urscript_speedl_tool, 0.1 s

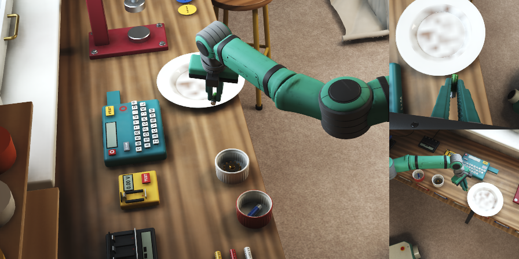R -7 1158 1362, -2 94 35, 98 8 -16, 13. Camera 2049, -4 69 73, 100 5 0

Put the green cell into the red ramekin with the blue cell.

speedl(in_tool([-0.192, 0.104, -0.098, -0.15, -0.12, 0.32]), a=5)
rq_move(237)
